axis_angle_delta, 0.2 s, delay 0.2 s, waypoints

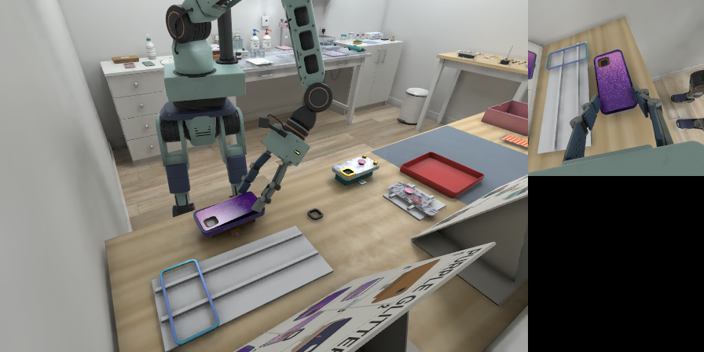R 529 68 71, 16 -62 -77, -98 -22 -3, 72. Camera 1052 -67 498, -79 25 -57, 30 95 1

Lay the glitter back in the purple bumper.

position: -0.1 -0.3 0.0; rotation: 0.52 0.09 0.85 0.5; gripper: 6.3
